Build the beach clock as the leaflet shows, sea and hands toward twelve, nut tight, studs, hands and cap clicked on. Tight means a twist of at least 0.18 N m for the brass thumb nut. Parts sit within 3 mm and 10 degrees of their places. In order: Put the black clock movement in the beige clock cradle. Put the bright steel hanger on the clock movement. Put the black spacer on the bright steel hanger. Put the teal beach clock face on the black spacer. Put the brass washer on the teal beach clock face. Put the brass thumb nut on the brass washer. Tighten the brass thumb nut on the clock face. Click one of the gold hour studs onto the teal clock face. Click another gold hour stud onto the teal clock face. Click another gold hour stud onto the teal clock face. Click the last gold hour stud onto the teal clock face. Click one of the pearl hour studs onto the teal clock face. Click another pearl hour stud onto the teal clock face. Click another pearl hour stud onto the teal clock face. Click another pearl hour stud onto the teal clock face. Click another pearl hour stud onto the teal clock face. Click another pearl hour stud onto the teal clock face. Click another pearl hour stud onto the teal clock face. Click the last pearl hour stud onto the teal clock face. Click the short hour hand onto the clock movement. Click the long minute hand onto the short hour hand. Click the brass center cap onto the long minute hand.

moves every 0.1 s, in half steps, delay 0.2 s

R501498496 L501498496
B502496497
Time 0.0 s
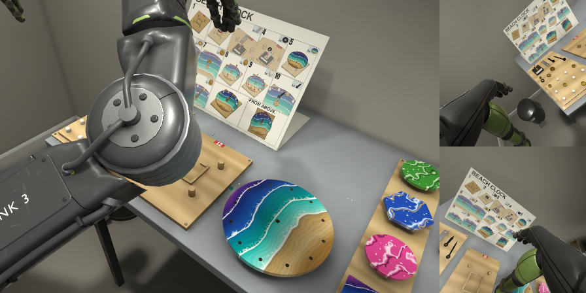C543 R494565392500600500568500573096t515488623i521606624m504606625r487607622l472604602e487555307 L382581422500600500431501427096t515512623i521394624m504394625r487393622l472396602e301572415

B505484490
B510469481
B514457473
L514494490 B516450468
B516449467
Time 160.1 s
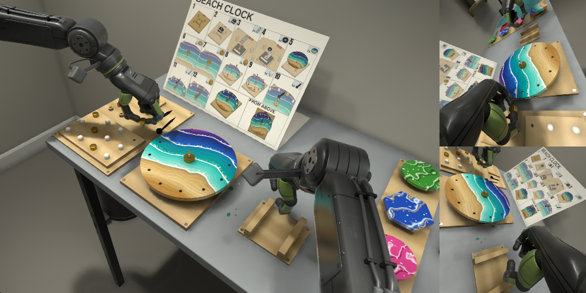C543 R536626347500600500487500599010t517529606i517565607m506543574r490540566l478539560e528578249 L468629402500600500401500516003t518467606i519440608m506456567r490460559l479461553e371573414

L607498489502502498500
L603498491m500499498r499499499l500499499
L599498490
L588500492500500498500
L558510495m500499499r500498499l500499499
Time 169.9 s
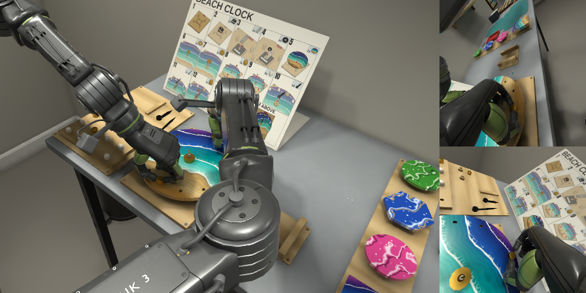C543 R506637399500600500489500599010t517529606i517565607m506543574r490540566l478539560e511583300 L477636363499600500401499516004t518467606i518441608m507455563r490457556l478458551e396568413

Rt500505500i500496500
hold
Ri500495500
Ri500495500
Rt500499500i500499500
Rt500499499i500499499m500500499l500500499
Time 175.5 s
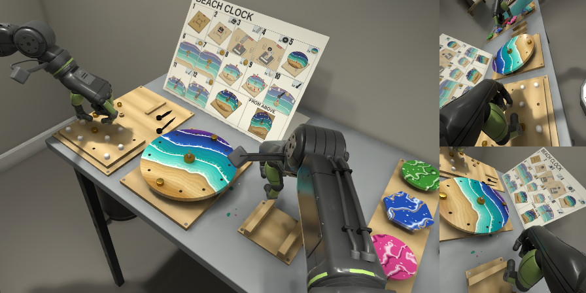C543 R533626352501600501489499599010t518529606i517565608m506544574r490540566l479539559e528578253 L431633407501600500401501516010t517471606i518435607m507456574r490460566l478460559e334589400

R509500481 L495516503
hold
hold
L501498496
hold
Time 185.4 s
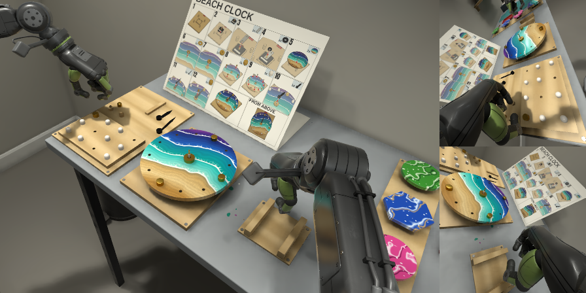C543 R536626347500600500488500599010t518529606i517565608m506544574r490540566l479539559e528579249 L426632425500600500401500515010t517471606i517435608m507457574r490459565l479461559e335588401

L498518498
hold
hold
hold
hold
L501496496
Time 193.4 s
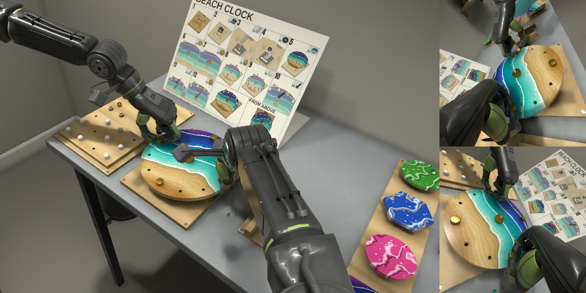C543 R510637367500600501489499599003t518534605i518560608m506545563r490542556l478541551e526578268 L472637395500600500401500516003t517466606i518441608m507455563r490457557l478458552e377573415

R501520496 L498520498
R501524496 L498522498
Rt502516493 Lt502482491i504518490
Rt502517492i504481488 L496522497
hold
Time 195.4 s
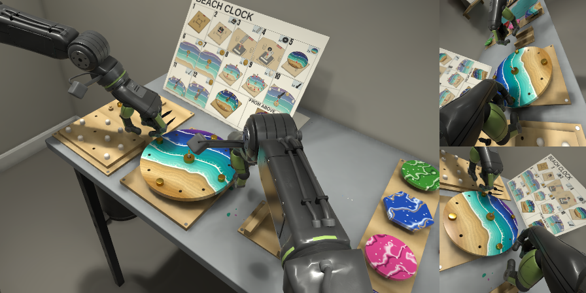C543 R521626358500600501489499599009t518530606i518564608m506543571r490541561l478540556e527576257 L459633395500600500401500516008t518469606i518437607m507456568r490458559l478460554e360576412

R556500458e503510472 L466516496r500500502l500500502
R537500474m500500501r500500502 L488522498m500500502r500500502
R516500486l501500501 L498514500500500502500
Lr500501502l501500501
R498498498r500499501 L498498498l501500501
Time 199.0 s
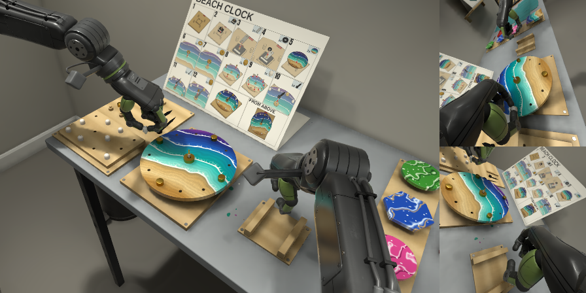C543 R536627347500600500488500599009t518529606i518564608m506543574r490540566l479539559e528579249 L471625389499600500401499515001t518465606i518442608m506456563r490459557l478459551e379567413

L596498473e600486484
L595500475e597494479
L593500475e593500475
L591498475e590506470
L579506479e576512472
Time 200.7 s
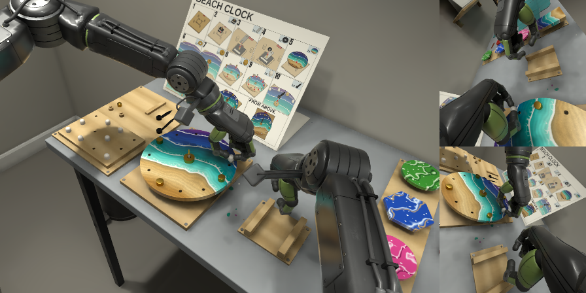C543 R536627347500600501489499599009t518529606i518564608m506543574r490540566l479539559e528578249 L514632378500600500401500517002t518465606i518442608m506455562r490458556l478459551e420568404

hold
hold
hold
L498506500
L496516499
L496518499
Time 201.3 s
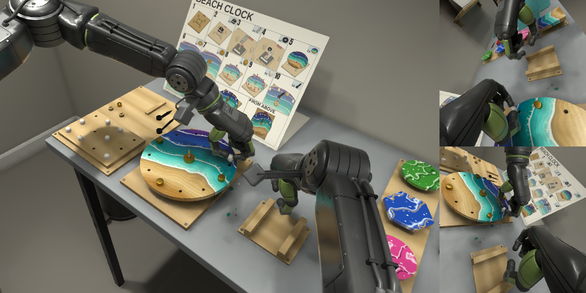C543 R536627347500600501488499599009t518529606i518564608m506543574r490540566l479539559e528578249 L514632378500600500401500517002t518465606i518442608m506455562r490458556l478459551e420568404

L498512500
L498506500
L498500500
hold
hold
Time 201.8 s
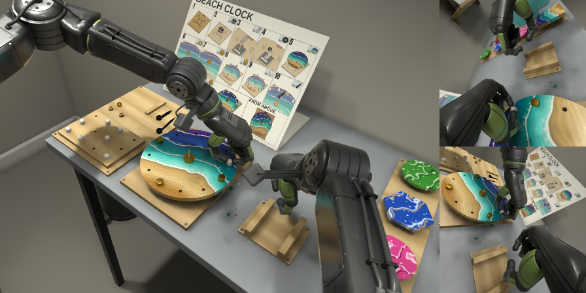C543 R536627347500600501488499599009t518529606i518564608m506543574r490540566l479539559e528578249 L514636378500600500401500517002t518465606i518442608m506455562r490458556l478459551e420570404

L498500500
L498504500t500497499i501504497
Lt500499500i500501499
Lt500501500i500499500
Lt500504501i499497500
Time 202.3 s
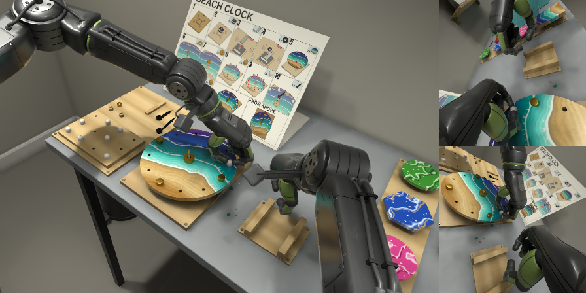C543 R536627347500600501488499599009t518529606i518564608m506543574r490540566l479539559e528578249 L514637378500600500401500517002t518466606i518442608m506455562r490458556l478459551e420571404

Lt500504500i499496500
hold
Li500497500m500501504r500501502l500500502
Lm500502507r500502506l500501503
L498494500m500501508l501502506
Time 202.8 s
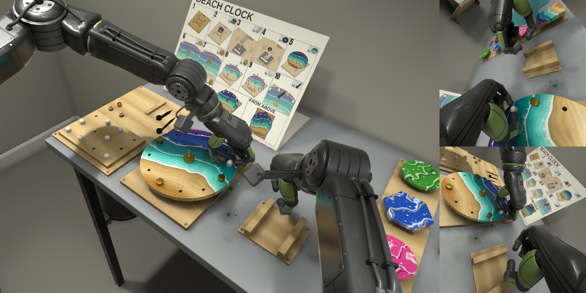C543 R536627347500600501489499599009t518529606i518564608m506543574r490540566l479539559e528578249 L514637379500600500401500517008t518470606i518438608m506455563r490458556l478459551e420571404

L498482500m500501507
L494466501m500500505r500500502l500500503e494480497
L473454502r500500502l500500502
L449452504r500500502l500500502
L423466510500498500500r500500502
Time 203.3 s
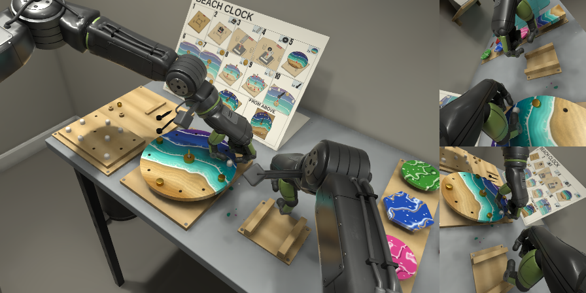C543 R536627347500600501488500599009t518529606i518564608m506543574r490540566l479539559e528579249 L513632379500600500401500517008t518470606i518437608m506457573r490460563l479460557e418567405

L407488513r500500502
L399498512
L399500512e409498522
L399498512
L399498510
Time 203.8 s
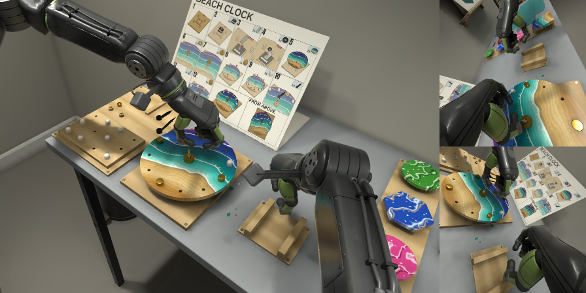C543 R536626347500600501488499599009t518529606i518564608m506543574r490540566l479539559e528578249 L490627381500600500401500516008t518470606i518437608m506457574r490460566l479460559e394564411

L399500510500498502500
L399500512
L399500512
L401500510
L409504509
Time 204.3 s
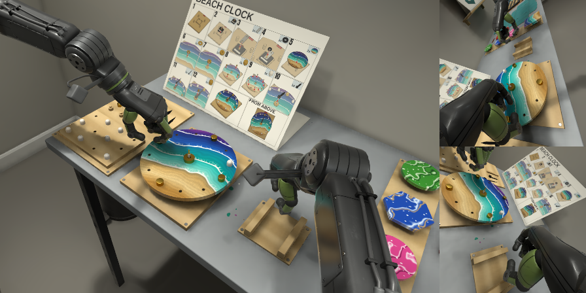C543 R536627347500600501488499599009t518529606i518564608m506543574r490540566l479539559e528578249 L466627384501600500401501515008t518470606i518437608m506457574r490460566l479460559e371568413

L420512507
L444526505
L469536503
L488536502
L494532501
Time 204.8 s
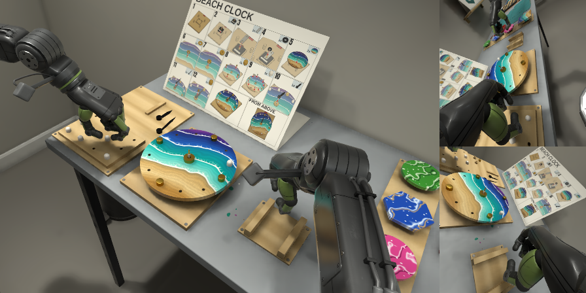C543 R536626347500600501488500599009t518529606i518564608m506543574r490540566l479539559e528579249 L443631386501600500401501515008t518470606i518437608m506457574r490460566l479460559e346582407

L498518498
hold
hold
hold
hold
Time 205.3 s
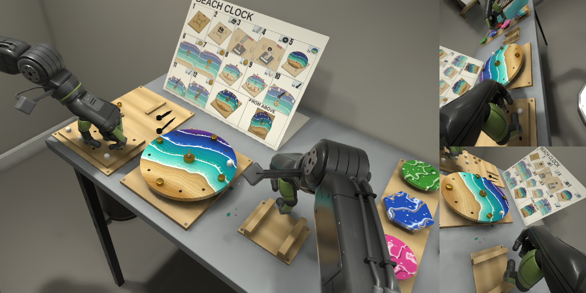C543 R536627347500600500488500599009t518529606i518564608m506543574r490540566l479539559e528578249 L442637386500600500401500515008t518470606i518437608m506457574r490460566l479460559e345583407

hold
hold
L501498496
hold
L500498498
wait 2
L498508498
L498518498
L498522498
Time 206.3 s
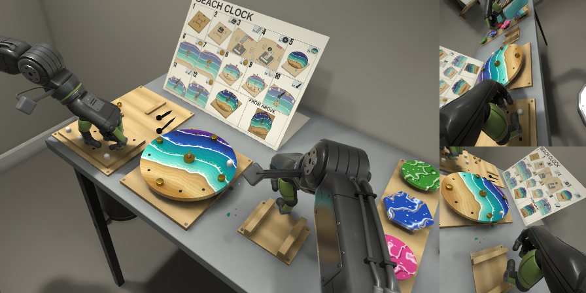C543 R536626347500600500488500599009t518529606i518564608m506543574r490540566l479539559e528578249 L443637386500600500401500515008t518470606i518437608m506457574r490460566l479460559e346583407

L498522498
L498518498
L498514498
L498508498
hold
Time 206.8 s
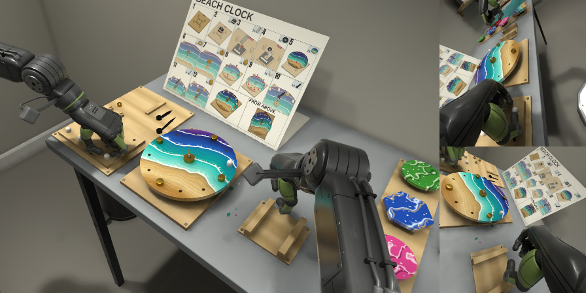C543 R536627347500600500488500599009t518529606i518564608m506543574r490540566l479539559e528578249 L442643386500600500401500515008t518470606i518437608m506457574r490460566l479460559e346584408

hold
Lt499495500i500505500
hold
Li500505500
Lt500498500i501505500
Lt500501499i500502499
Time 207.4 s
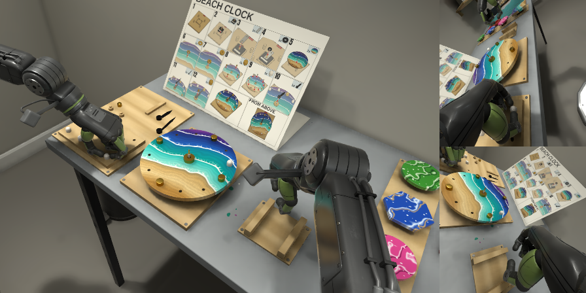C543 R536627347500600500488500599009t518529606i518564608m506543574r490540566l479539559e528578249 L442644386500600500401500515002t517466606i518440608m506457574r490460566l479460559e346584408

Lt501499498i501504497m500500498r500500498l500500498
R498498500 L498496498t501498498m500500497r500500497
R490498513t500503499i500497499m500500499r500500499l500500499 L498482498t501495498i501504498m500500497l501500497
R477498529t500500501i499500500m499500500r500500501l500499500 L502462498m500500497r500500497
R461496550t500502500i500498500m500500499r500500499 L512438498m500500497r500500497l501499498
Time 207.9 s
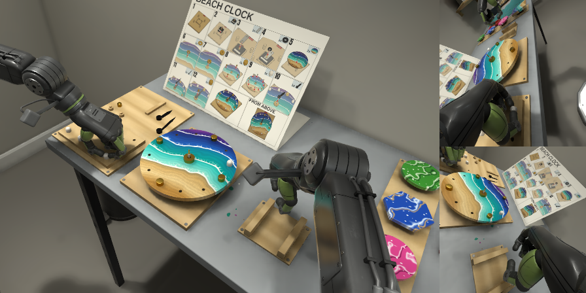C543 R535627349500600501488500599009t518530606i518564607m506543574r490540566l479539559e528578250 L442642386500600500401500515001t518466606i519442607m506457571r490460563l479460557e346584407

R448496568t500499501i500501501m500500501r500500501l500500501 L529426495m500500497l500500498
R442498580e488484575 L560446492i500505498m500500497r500500497l500500498
R440500583e482484582 L589476488500502500500e603446529
R445498578e479490578 L597494488m500500497r500499497l500499498e610452524
R450500567 L587498488e595464514
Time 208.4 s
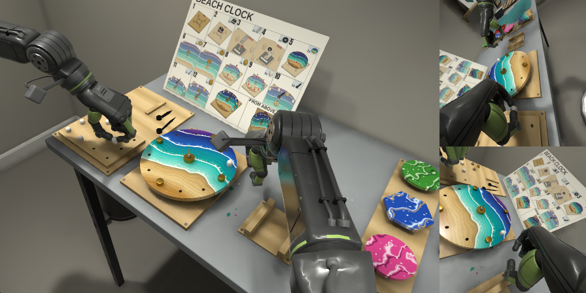C543 R522627368500600500488500599008t518530606i518564608m506543574r490540566l478539560e525576268 L455629385500600500401500516001t518466606i518443608m506456567r490460559l479460554e360575412

R465510541 L557510489
R483520515 L525518494m500499498r499499498l500499498
R494514501 L507512497
L500504498
Li501504498m500499499r500498499
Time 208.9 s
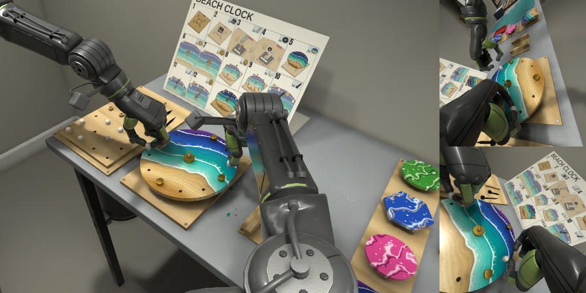C543 R514630378500600500489500599008t518530606i518564608m506543575r490540566l478539560e522577279 L468632384500600500401500516001t518466606i518443608m506456563r490458556l478458551e375570414

L498498498500502500500
hold
hold
R503508496 L500508498
R503518496 L498516498
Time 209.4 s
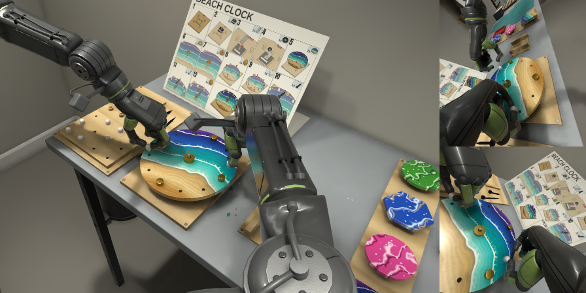C543 R514630378500600500489500599008t518530606i518564608m506543575r490540566l478539560e522577278 L468632384500600500401500517002t518466606i519443608m506455562r490457555l478458551e375571414

R503522496 L499516496
R501520496 L499512496
R501518496 L500506498
R500514498
R500506498
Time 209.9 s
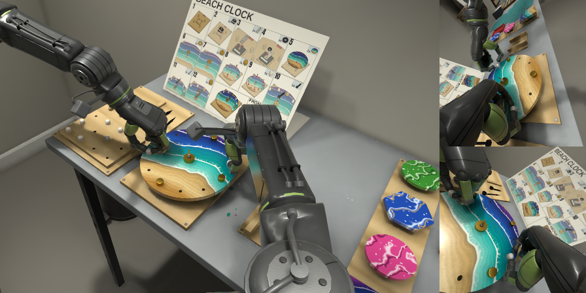C543 R515636378500600500489500599008t518530606i518564608m506543575r490540566l478539560e522580278 L468636384500600500401500517002t518466606i519443608m506455562r490457555l478458551e375572414

hold
Rt500505500i500495500
hold
Ri501495500
Ri501494500
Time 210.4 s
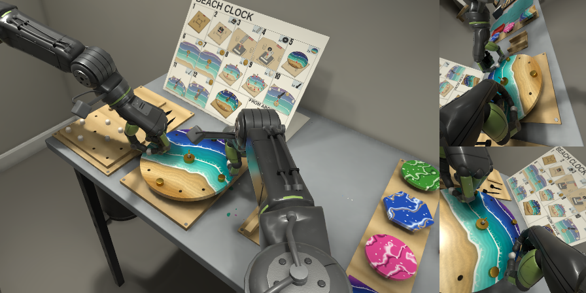C543 R515637378500600500489500599004t518533606i518561608m506543575r490540566l478539560e523580279 L468636384500600500401500517002t518466606i519443608m506455562r490457555l478458551e375572414

Rt500497499i500499499
Rt500500499i500498498m500500498r500500499l501500499
Rt500503497i500497497m500500497r500500497l501500497
Rm500500497
Ri501495499m500500497r500500497l501500497
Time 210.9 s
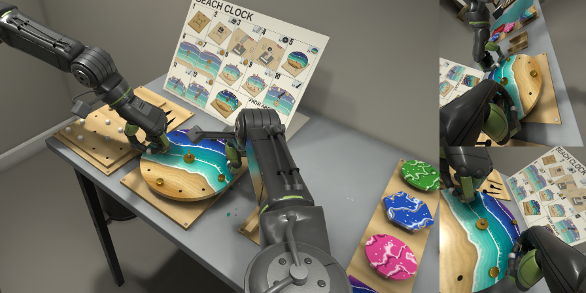C543 R515637378500600500489500599002t518534606i518558607m506543573r490540565l479539559e523580279 L468636384500600500401500517002t518466606i519443608m506455562r490457555l478458551e375572414

Rt500503499i501495498m500500497r500500497l501501497 L499498496
Rt500503500m500500497
Rm500500497r500500497l500500498
Rt501507497i502491495m500500497r500501497l500500498 Lt500491496i501509495m500501502r500501501l500500501
Rt502513493i503486491m500500497 Lt501485492i503514491r500501502
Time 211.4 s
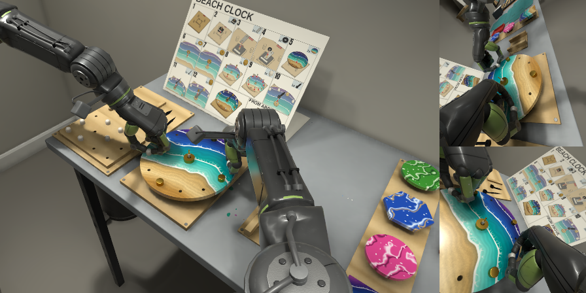C543 R515637378500600500489500599001t517534606i519558608m506544568r490540561l479540555e523580279 L468636384500600500401500517002t518466606i519443608m506455562r490457555l478458551e375572414

Rt502517491i503483489m500500497r500501498l500501498 L500500498t502482490i504517489m500500501r500500501
Rt502518490i503482488r500501498 L500502498
R499502496m500501498 L498506498m500500499r500499499
R499506496r500501499l500501499 L498508498t502483491i504516490m500500499l500500499
R499510496r500501499 L498510498t501488494i503512493m500500498r500499499
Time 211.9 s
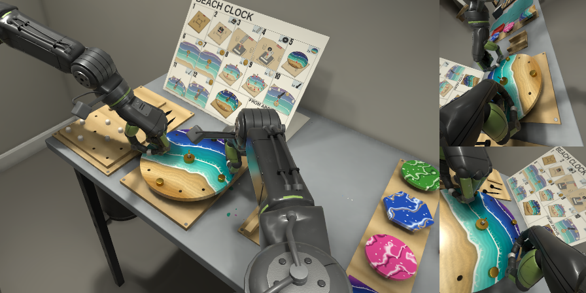C543 R515637378500600501489499599001t518535606i519558608m506544564r490541557l478541552e523580278 L468637384500600500401500517001t518465606i518443608m506455564r490457557l478458552e376573414

R499516496 L500516498
R499520496 L498520498t501486493i502514491
R499524496 L499522496t503485493i497515491m500500501
R499524496 L500520498t505483492i498516490l501500500
R498524498 Lt505482491i502518489r500501500
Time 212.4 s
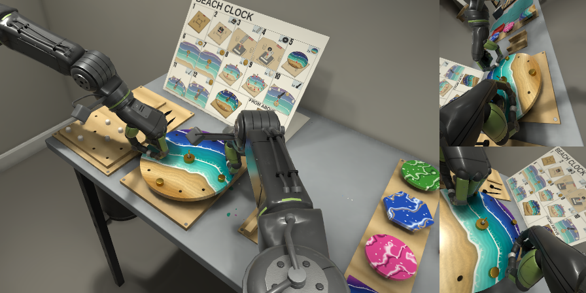C543 R515637378501600502489498599001t518535605i519558608m506545564r490542556l478542551e523581279 L468638383501600500402501517001t514465605i520442608m506455562r490456556l478458551e376573415

hold
hold
R499516496 L500514502
R499510496t501513494i502486492m500500499r500501499 L500506502t504486494i503514492
R499504496t501505498i501495498m500500499r500501500 L502500502t501495498i501505498
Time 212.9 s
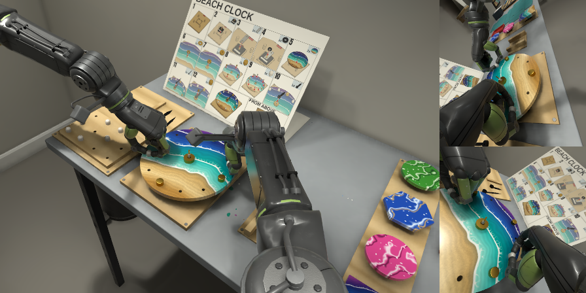C543 R515637378501600502489498599001t518535605i519558608m506545564r490542556l478542551e523582279 L468638383501600500402501517001t515465605i519442608m506455563r490457556l478458551e376574415

R499500496t500499500i500501500m500500501r500499500 L500496500t500501500i500499500
R497498495t500496501i499503500m500500501r500499500e499494504 L500494500t499504501i500497500
R497496495t500496500i499504500e500492502 L500494498t499501500i500499500
R498484498e498486498 L500482498t500502500i500498500
R501468494t500500499i500503500m500499502r500500502l500499501e500488498 L496472499t501501500i500496500m500501504r500500503l500501503
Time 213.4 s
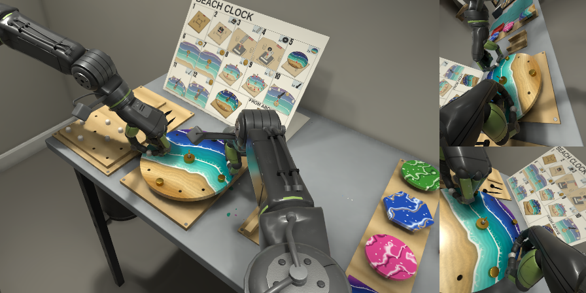C543 R515637378500600500489500599005t518532606i519560608m506545564r490542556l478542551e523580279 L468637384500600500401500517005t515468606i518441608m506455563r490457556l478458551e376573415

R509452481t500500501i500502499m500499505e505484485 L478472521t502502500m500500506r500501504
R522444467i499501500m500500506r500499506l501498505e507474469 L461478542500498500500t502501501m500500506r500503505l501502506
R537462445i499500500m500500506r500499504l501499504 L446488558i499499500m500500506r500502505
R546484429m500500505 L440494567m500501505r500500504l500500503
R554496420t500499500m500500504r500500502l500500502 L438498569502498500500m500501504r500499503l500500502
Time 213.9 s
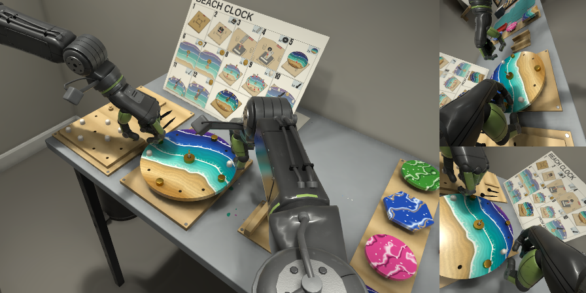C543 R519627371501600501489500599007t518532606i518563608m506544570r491541561l479540555e524575271 L461632393500600500401500516008t517469606i518437608m506456570r490460562l479461556e364575413

R554498420 L440500567m500500502r500500502l500500502
R549500425r500500502l500500502e508506437 L450504557m500500501r500500502
R543500436r499500502l500500502 L460510544r500501501
R532498453 L476520524r500501501
R519498469r500500502 L491524507
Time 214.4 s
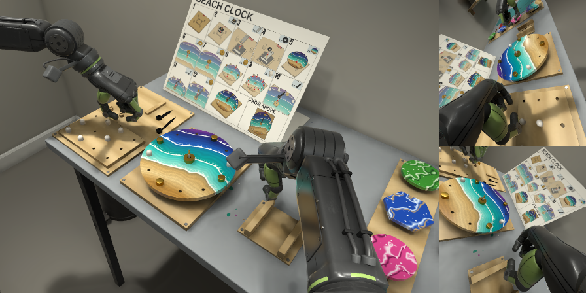C543 R533626351501600501489499599008t518531606i518563608m506544574r490541564l478540558e528578252 L446633409500600500401500515008t517469607i518436608m506457574r490459565l479461559e348582408

R511498484l501500501 L498514500
L500502498
L500498498500498500500
hold
L500498498500500500500
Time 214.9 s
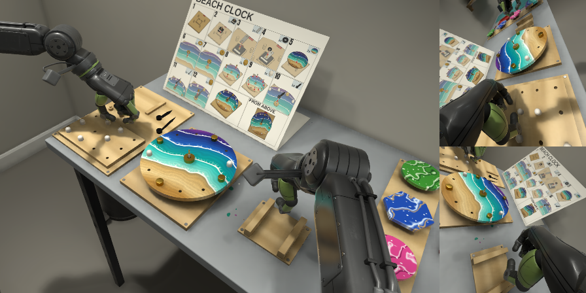C543 R536627347500600501488499599008t518531606i518563608m506544574r490541566l479539559e528579249 L445637411500600500401500515008t517469607i518436608m506457574r490460566l479460559e348583408

hold
L501498496
L499508496
L499518496
L498522498
L500522498
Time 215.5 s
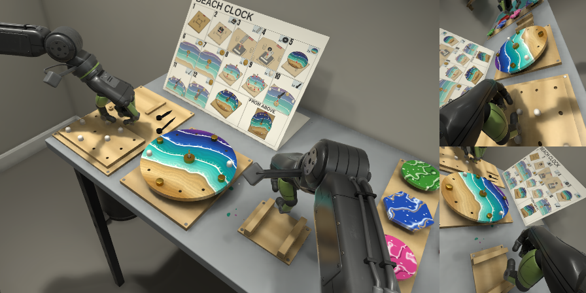C543 R536626347500600500488500599008t518531606i518563608m506544574r490541566l479539559e528579249 L445639410500600500401500515008t517469607i518436608m506457574r490460566l479460559e348583408

L500520498
L498516498e504496501
L498508498
hold
hold
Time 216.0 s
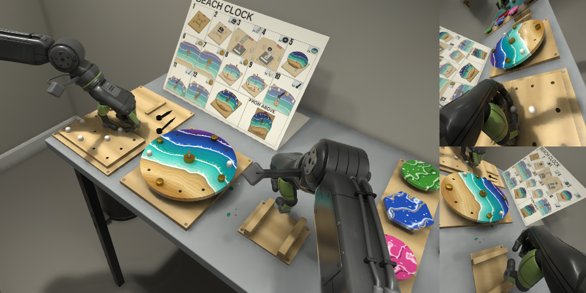C543 R536626347500600501488500599008t518531606i518563608m506544574r490541566l479539559e528578249 L445644410500600500401500515008t517469607i518436608m506457574r490460566l479460559e349583409

Lt501495500i501505500
hold
Lt500496500i501506500
Lt500503500i501506500
Lt500501499i500502499
Lt500498497i500503497m500500498r500499498l500500498
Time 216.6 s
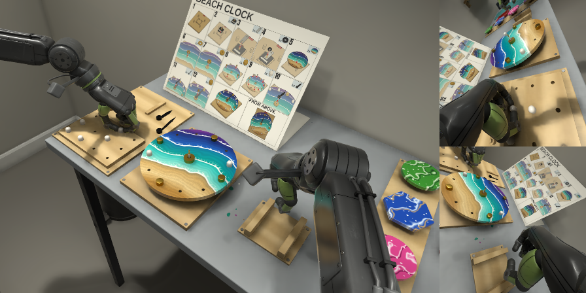C543 R536626347500600500488500599008t518531606i518563608m506544574r490541566l479539559e528579249 L445644410500600500401500515002t518466607i518441609m506457574r490460566l479460559e349583409

L498494498t500495497m500500497r500500497
L498480498t500494498i500504498m500500497l501500497
L500460498i501504499m500500497r500500497
L503432496m500500497r500500497l501499498
L508414489m500500497l500499498
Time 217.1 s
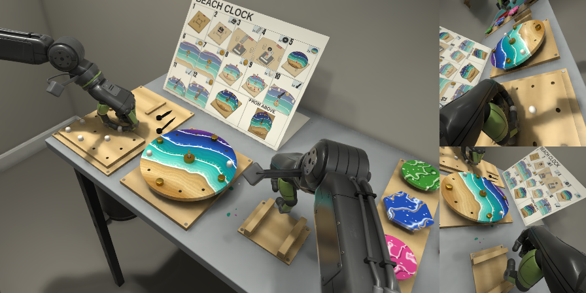C543 R536627347500600500488500599008t518531606i518563608m506544574r490541566l479539559e528579249 L445643410500600500401500515002t518466605i518442607m507456571r490460563l479460557e348583408

L532428469m500500497r500500497l500500498
L555452446t501496498m500500497l500500498e556458517
L572476431
L577490426500502500500m500500497r499499498l500499498
L579498424
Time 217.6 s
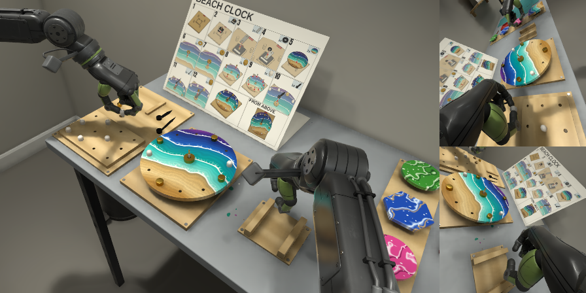C543 R536627347500600500489500599008t518531606i518563608m506544574r490541566l479539559e528579249 L454625403500600500401500515001t518466606i519442608m507456566r491460559l479460553e358575411

L577500426
L577498426i500505498m500499499r500499499l500499499e601464500
L577498424e603462493
L577496424e602470486
L575498425500500498500r500499499e601478480
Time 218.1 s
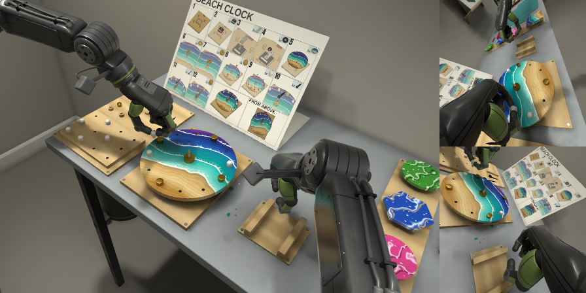C543 R536626347500600500488500599008t518531606i518563608m506544574r490541566l479539559e528579249 L475625383499600500401499516001t518466606i518442608m507456563r490459557l478458551e385565413

L575498427500502498500e602482472
L572500431e594486469
L556512444e576498472
L539524462e554508481
L517532481e532514491
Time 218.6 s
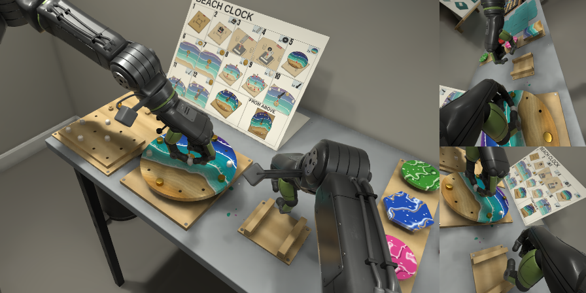C543 R536627347500600501488500599008t518531606i518563608m506544574r490541566l479539559e528579249 L496625363499600500401499517002t518466606i518443608m507455563r490458556l478458551e411560405

L503530494
L498518500
hold
hold
hold
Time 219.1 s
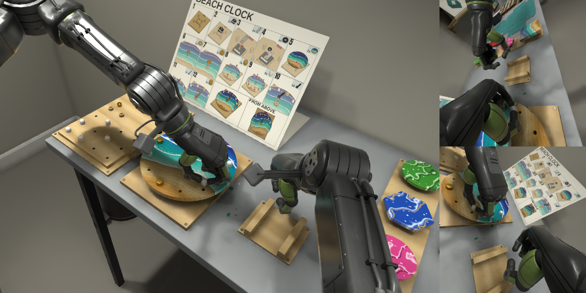C543 R536627347500600501488499599008t518531606i518563608m506544574r490541566l479539559e528579249 L500632360499600500401499517002t518466606i518443608m507455563r490458556l478458551e416563404

hold
hold
L496498501
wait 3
L496506499
L494514499
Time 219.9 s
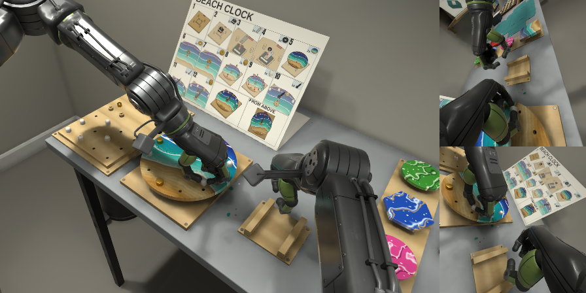C543 R536627347500600501489499599008t518531606i518563608m506544574r490541566l479539559e528579249 L500632360499600500401499517002t518466606i518443608m507455563r490458556l478458551e416563404

L496516499
L498512500
L498506500
hold
hold
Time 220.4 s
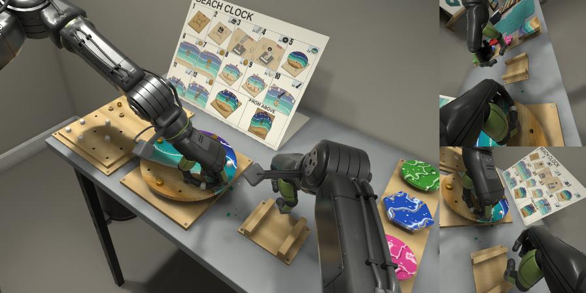C543 R536627347500600501488499599008t518531606i518563608m506544574r490541566l479539559e528579249 L500636360499600500401499517002t518466606i518443608m507455563r490458556l478458551e416565405

L496502499
L498504500t500497499i501504497r500499500
L498502500t500499500i500501499r500499500
Lt500501500i500499500r500501500
Lt500503500i500497500r500501500
Lt500504499i499496500
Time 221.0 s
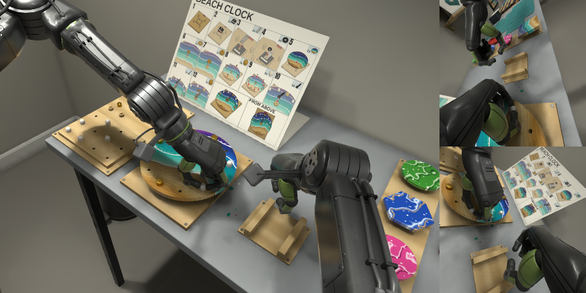C543 R536627347500600501488499599008t518531606i518563608m506544574r490541566l479539559e528579249 L500637360499600500401499517002t518466606i518442608m507455563r490457556l478458551e416565405

hold
Lt500501500i500497500m500501504r500501502l500501501
Lm500501507r500501506l501502505
L498496500m500502507r500501506l500501503
L498482500i500499500m500500506l500501506
